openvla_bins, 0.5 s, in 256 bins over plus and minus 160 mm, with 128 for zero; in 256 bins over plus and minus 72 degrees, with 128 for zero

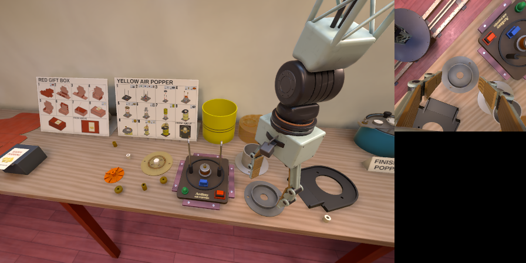R 220 169 551, 3 78 62, -47 -54 70, 105. Base. Camera 545, -3 -78 -62

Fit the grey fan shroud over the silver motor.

129 145 141 128 128 128 152 128 128 128
